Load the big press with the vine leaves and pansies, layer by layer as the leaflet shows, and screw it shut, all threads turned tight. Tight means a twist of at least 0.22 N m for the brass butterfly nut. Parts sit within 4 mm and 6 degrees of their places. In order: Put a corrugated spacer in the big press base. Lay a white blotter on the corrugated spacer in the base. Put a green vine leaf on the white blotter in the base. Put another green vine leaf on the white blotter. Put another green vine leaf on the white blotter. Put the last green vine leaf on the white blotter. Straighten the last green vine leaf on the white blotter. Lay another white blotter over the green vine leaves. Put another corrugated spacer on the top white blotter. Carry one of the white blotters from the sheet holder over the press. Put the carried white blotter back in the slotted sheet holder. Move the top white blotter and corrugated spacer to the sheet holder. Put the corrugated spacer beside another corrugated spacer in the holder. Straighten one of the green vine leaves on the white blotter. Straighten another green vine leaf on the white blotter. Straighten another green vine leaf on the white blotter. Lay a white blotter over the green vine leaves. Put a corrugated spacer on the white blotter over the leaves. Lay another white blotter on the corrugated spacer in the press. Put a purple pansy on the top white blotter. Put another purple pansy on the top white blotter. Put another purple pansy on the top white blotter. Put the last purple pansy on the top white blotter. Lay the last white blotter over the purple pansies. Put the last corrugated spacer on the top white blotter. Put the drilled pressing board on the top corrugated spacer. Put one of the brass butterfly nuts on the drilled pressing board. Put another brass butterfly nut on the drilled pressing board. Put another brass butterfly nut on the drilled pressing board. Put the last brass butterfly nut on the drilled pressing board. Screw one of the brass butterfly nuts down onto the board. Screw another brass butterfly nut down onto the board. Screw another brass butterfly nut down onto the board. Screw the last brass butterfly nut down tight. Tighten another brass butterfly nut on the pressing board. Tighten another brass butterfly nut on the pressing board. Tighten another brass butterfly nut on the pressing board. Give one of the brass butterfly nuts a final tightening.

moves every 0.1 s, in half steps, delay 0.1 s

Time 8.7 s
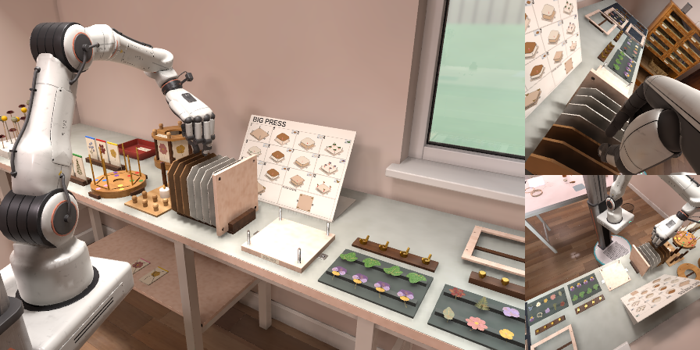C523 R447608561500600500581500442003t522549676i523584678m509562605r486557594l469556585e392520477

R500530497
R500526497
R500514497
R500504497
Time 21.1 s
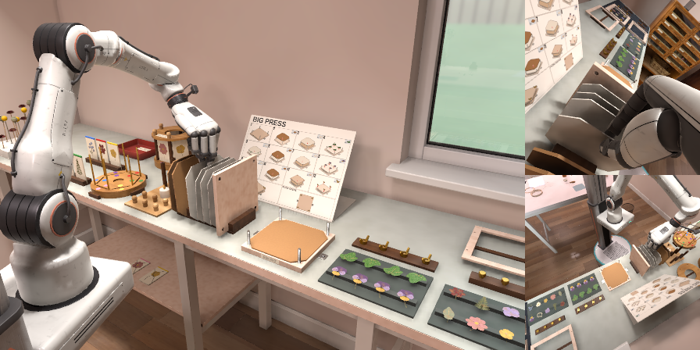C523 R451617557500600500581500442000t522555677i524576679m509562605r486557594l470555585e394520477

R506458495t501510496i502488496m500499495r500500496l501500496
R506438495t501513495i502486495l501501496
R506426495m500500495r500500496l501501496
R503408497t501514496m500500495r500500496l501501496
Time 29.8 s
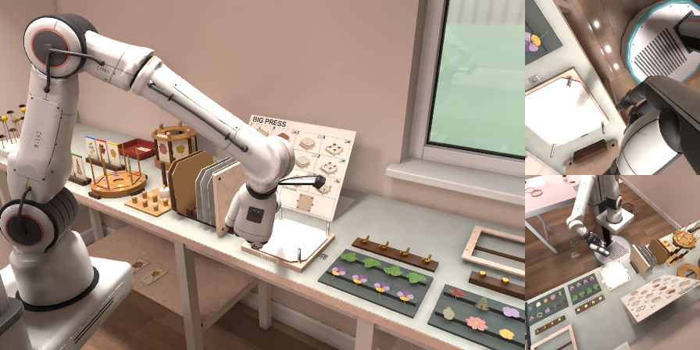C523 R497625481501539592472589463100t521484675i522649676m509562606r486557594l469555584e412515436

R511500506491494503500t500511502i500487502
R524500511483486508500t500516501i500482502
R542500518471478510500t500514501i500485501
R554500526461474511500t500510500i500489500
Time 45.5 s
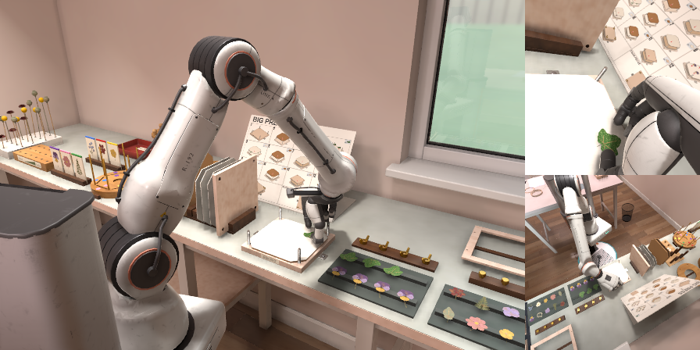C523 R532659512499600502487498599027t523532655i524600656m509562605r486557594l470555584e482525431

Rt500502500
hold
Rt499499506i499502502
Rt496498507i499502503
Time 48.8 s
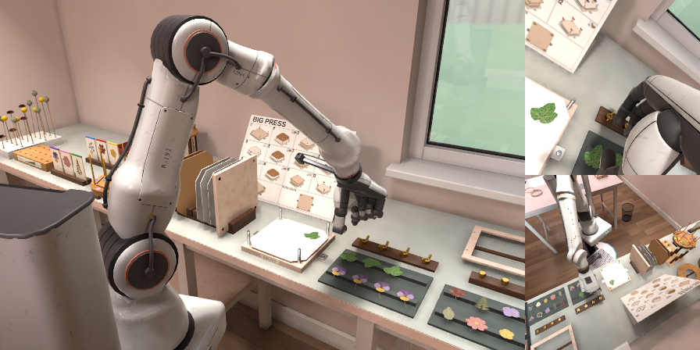C523 R556642490495600492568509573026t523534655i524599657m509562606r486557594l469555584e469516419

R532500464499530493500
R529502467500526494500
R529502470500526494500
R528504468500526494500
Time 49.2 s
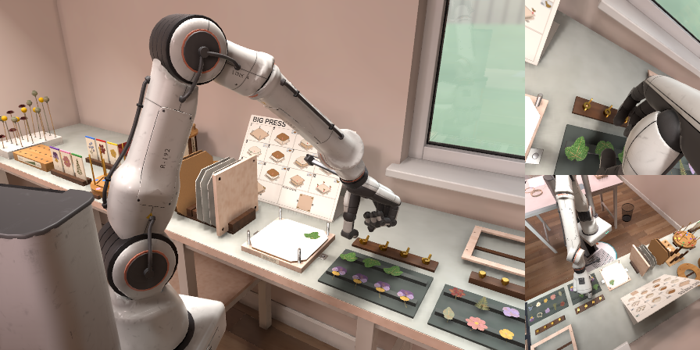C523 R563642483497600494583505556026t523534655i524599657m509562606r486557594l469555584e469516418

R528504468502526493500
R528508468502526493500
R528510468502524496500
R526516470502524496500
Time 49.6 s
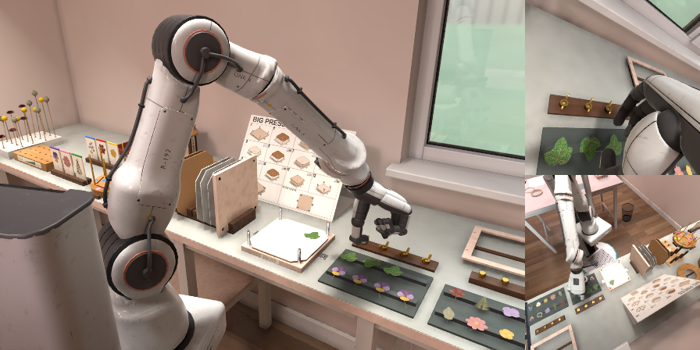C523 R570643477500600497592501539026t523534655i524599657m509562606r486557594l469555584e470516418

R525518474503524494500
R519526477503522494500
R518534478503520497500
R518538481501514499500
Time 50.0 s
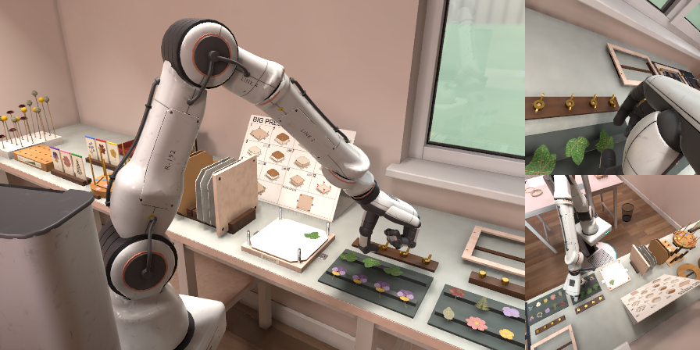C523 R575648472502600500597498522026t523534655i524599657m509562606r486557594l469555584e474518419

R515536483
R506520492
hold
hold
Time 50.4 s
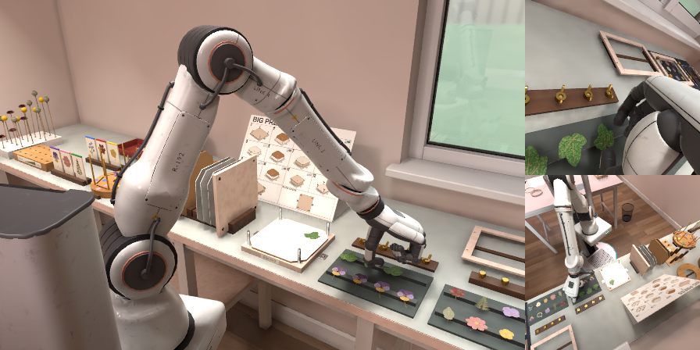C523 R578656469502600501599498516026t523533655i524599657m509562606r486557594l469555584e479521421

R499498499
R500502500
R504514504
R507526507500502497500
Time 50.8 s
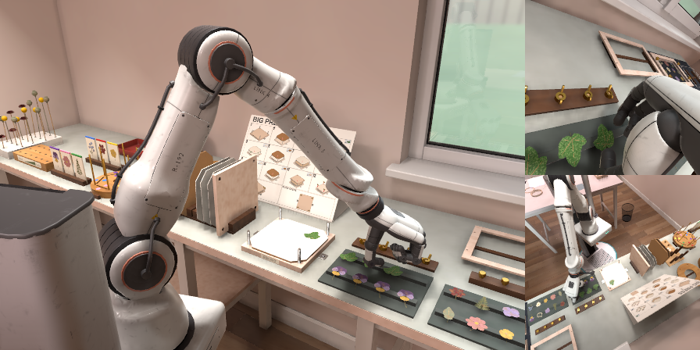C523 R578656469502600500599498516026t523533655i524599657m509562606r486557594l469555584e479521421

R505528506
R503520503
R500508500
hold
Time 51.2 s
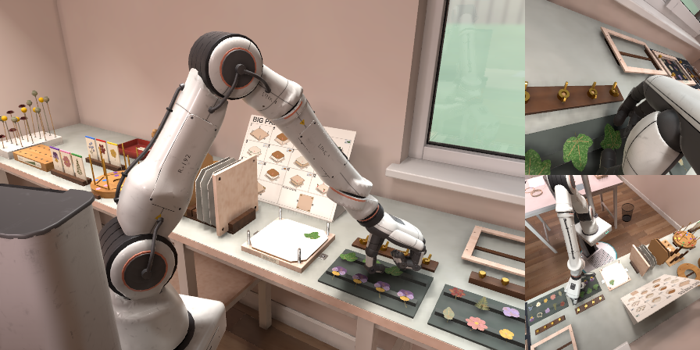C523 R580661470503600500599497515026t523533655i524599657m509562606r486557594l469555584e483523423

hold
hold
Rt501505500i500497500
Rt501507500i500495500
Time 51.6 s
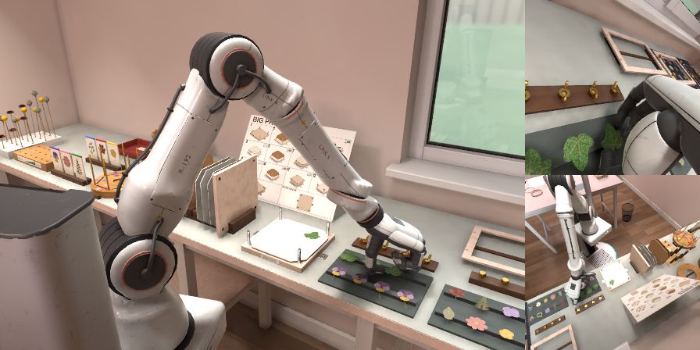C523 R580662470503600500599497515026t523534655i524599657m509562606r486557594l469555584e483523424

Ri501495500
Ri500495500
Rt500499500i501498499m500500499r500500499
Ri500498499m500500497r500500497l501501498
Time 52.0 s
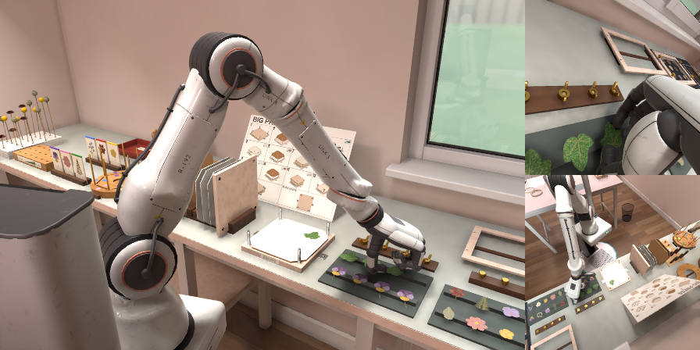C523 R580661470503600500599497515018t524539655i524596657m509562606r486557594l469555584e483523423

Rm500500496r500500496l501501497
Ri500499499m500500496r500500496l501501497
hold
Rm500500498r500501498l500500498
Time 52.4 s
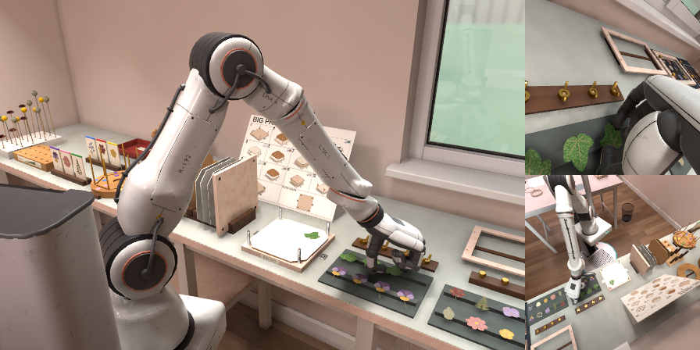C523 R580662470503600500599497515019t524538654i524595656m509562602r486557590l470556581e483523423

hold
R499496499
R499492499t500501500i500498500m500500499r500500499
R497482500
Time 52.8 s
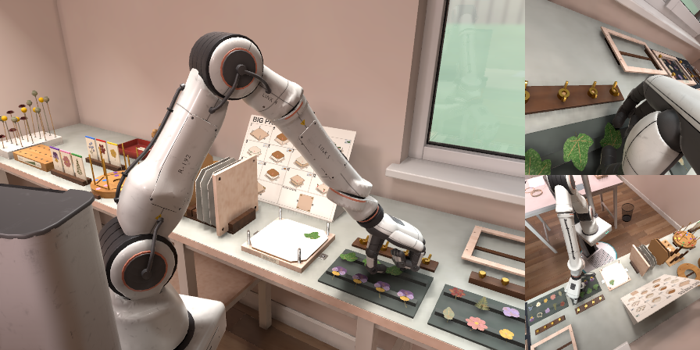C523 R580661470503600500599497515019t524538655i524595656m509562600r486558588l469556580e483523423

R494472503
R481454515503498500500t500502500
R464442529
R439440546504498502500t500502499i500498499
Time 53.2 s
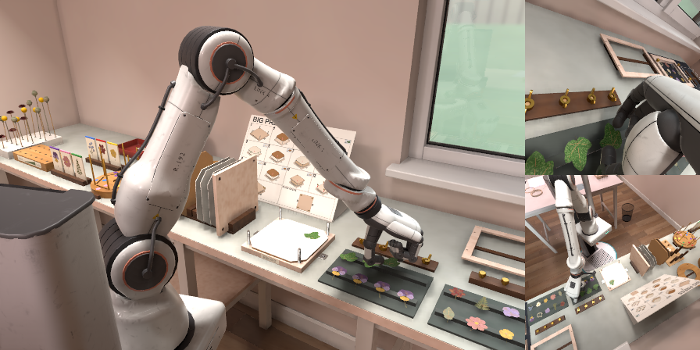C523 R577654472503600502599496516019t524538655i524594656m509562599r486558588l469556579e479521422

R419452562506496503500
R410468571506496503500
R407480573506496503500
R406488575506498503500
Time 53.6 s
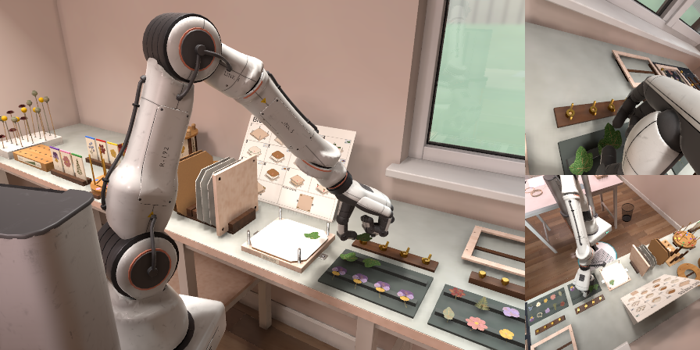C523 R560644486503600506598496518019t524538655i524594656m509562599r486558588l469556579e467516420

R403488578506498503500
R401490576506496503500
R404492576506496503500
R406500575507496504500
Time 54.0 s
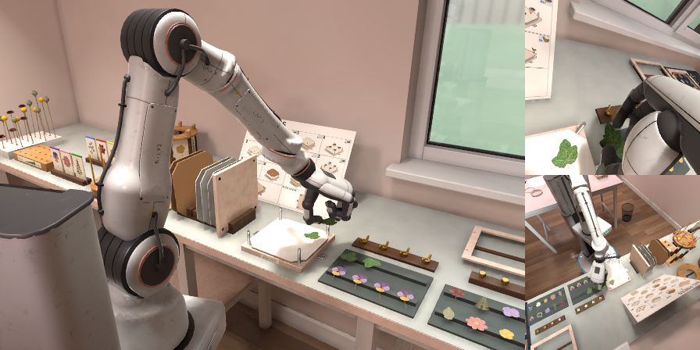C523 R542642501502600509598496519019t524538655i524594656m509562599r486558588l469556579e458514421

R407510573507496504500
R413520568506496503500
R422524563506496503500
R439522549506498503500
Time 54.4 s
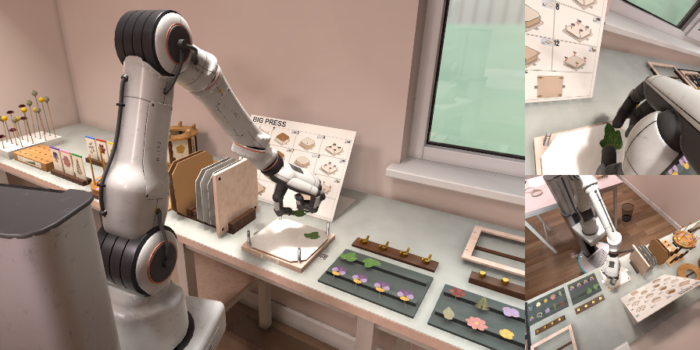C523 R520644518501599513598496521019t524538655i524594656m509562599r486558588l469556579e455514425

R461516531
R481508515503498503500
hold
R499498499
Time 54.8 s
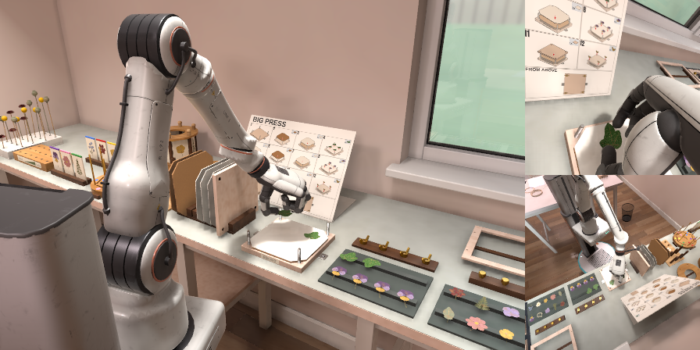C523 R512647525500599515597497522019t524538655i524594656m509562599r486558588l469556579e454516430

hold
R499502499
R499520499500502500500
R497538500
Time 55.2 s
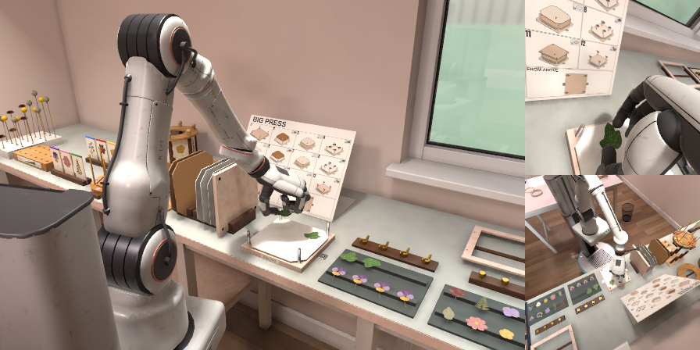C523 R512648525499599516597497522019t524538655i524594656m509562599r486558588l469556579e454516430

R497542500501502499500
R497536500
R497528500
R499522499
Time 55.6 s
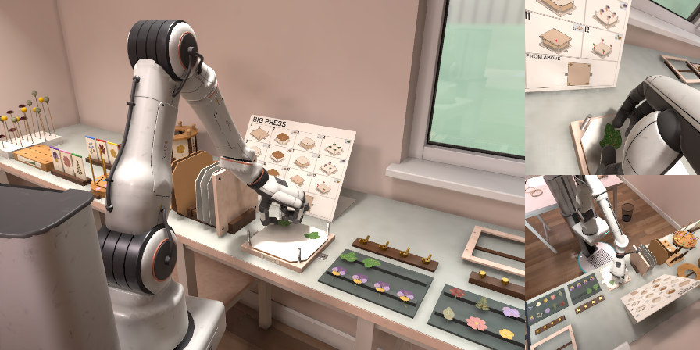C523 R511657525500599516598497521019t524538655i524594656m509562599r486558588l469556579e455518436

hold
R500502497
hold
hold
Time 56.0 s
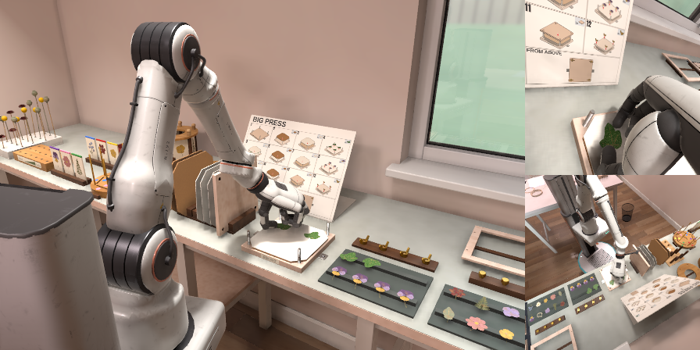C523 R511659525500599516598497521019t524538654i524594656m509562599r486558588l469556579e456519438

hold
hold
R501498499
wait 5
Rt500501500
Ri500499500
